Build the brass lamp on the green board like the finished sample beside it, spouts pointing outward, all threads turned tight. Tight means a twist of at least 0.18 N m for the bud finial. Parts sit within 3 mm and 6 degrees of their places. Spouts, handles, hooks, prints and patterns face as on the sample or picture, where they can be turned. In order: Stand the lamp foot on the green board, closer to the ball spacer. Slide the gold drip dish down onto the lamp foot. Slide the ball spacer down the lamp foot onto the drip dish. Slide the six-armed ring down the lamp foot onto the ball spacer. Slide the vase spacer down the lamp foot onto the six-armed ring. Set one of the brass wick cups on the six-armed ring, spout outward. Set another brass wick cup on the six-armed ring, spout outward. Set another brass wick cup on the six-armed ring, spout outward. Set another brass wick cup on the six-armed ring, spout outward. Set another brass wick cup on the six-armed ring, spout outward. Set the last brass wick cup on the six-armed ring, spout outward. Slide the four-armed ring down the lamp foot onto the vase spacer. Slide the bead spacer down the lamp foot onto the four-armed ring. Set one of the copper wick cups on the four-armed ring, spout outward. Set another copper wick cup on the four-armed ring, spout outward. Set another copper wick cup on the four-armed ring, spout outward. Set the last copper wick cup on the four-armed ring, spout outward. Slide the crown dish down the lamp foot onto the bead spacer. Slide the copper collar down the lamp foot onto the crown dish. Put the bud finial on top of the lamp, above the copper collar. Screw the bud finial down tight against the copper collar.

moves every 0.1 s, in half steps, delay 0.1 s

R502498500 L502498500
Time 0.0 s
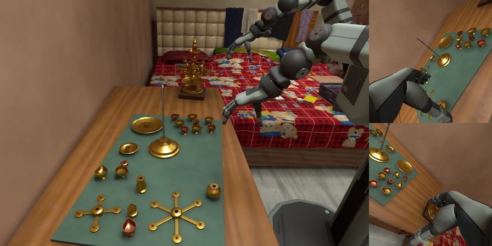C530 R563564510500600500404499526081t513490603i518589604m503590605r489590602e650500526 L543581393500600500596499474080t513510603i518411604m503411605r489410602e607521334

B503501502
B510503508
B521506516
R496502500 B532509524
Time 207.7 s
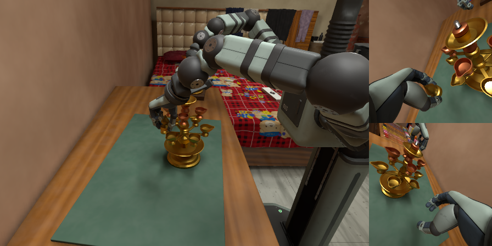C530 R503584467509599488418501443035t513516604i520563605m505563605r492534555e574527529 L489580393502600500585499447020t512478604i520445606m505446605r491465547e560525335

L539424574500496500500
L539426572500496500500
L536434568500494498500
L532450559
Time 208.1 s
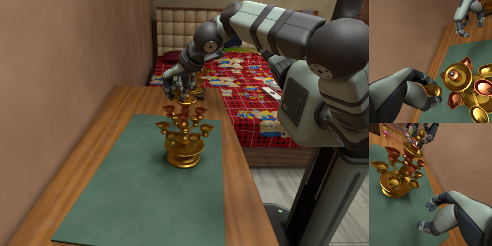C530 R503584467509599488418501443035t513516604i520563605m505563605r492534555e574527529 L497565409502600500587498451020t512478604i520445606m505446605r491464547e562516347

L525474542502498500500
L518494527502498500500
L508502511
hold
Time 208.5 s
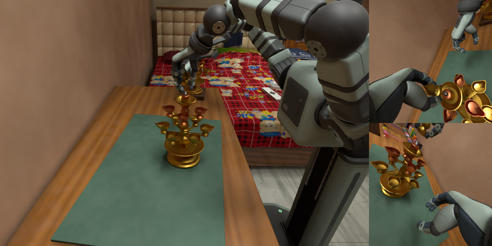C530 R503584467509599488418500443035t513516604i520563605m505563605r492534555e574527529 L501561418503600500588498453020t512478604i520445606m505446605r491464547e563513352

L502498500500500502500
hold
hold
hold
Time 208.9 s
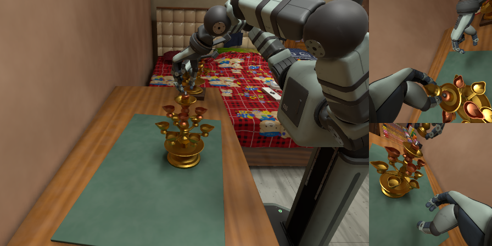C530 R503584467509599488418500443035t513516604i520563605m505563605r492534555e574527529 L501561418502600501588498453020t512478604i520445606m505446605r491464547e563513352

hold
L501500496
hold
L503500495
hold
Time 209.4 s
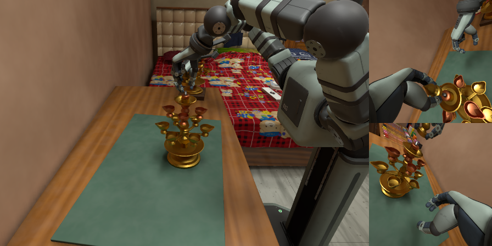C530 R503584467509599488418500443035t513516604i520563605m505563605r492534555e574527529 L501561418502600501588498453020t512478604i520445606m505446605r491464547e563513351

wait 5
L502500498
L502504498504500499500
L502508498506500499500
L503510495508500498500e489518484
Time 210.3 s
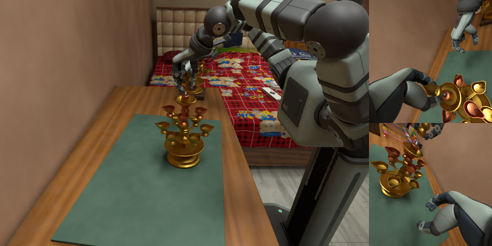C530 R503584467509599488418500443035t513516604i520563605m505563605r492534555e574527529 L501562418502600502588499453020t512478604i520445606m505446605r491464547e562514350

L503510495506500499500
L501510496506500499500
L502510498
L504510499502500500500
